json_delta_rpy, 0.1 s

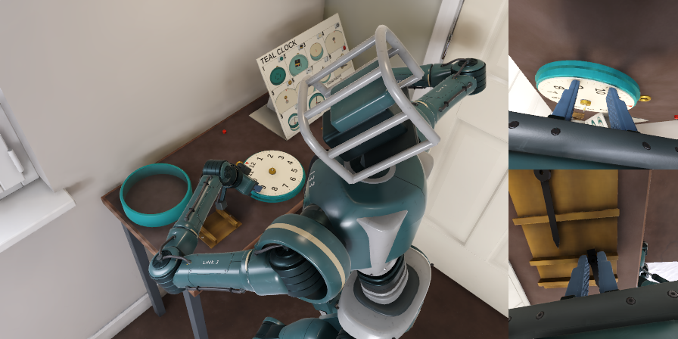R 259 -506 29, 1 -1 -100, -100 3 -1, 14. L 390 -89 37, -9 -62 -78, 99 -13 -1, 40. Base. Camera -155 643 1093, 40 -55 -74, -81 -58 -1

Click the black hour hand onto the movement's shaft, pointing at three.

{"right": {"position": {"x": 0.2, "y": 0.4, "z": 4.1}, "grip": 0.05}}
